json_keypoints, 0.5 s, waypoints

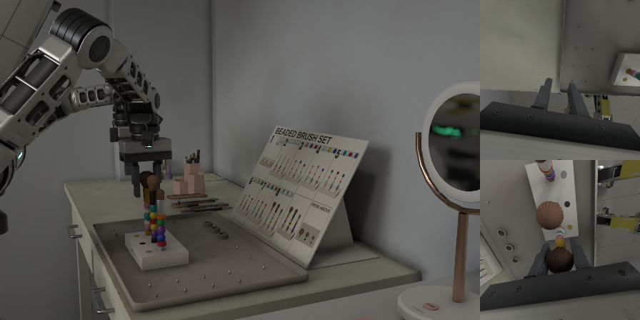R 374 56 891, 0 0 -100, -99 -16 0, 36. L 353 266 907, 0 0 -100, -7 -100 0, 30. Base. Camera 227 -1116 1147, 30 94 -16, 95 -30 0
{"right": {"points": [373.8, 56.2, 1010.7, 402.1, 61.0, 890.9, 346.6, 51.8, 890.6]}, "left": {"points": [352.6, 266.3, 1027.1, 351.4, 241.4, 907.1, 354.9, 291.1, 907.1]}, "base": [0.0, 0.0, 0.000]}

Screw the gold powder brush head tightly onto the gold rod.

{"right": {"points": [374.0, 55.9, 1010.8, 402.3, 78.5, 890.9, 346.4, 34.2, 890.6]}, "left": {"points": [352.7, 266.3, 1027.1, 351.6, 241.3, 907.1, 355.0, 291.0, 907.1]}, "base": [-0.2, 0.0, 0.000]}
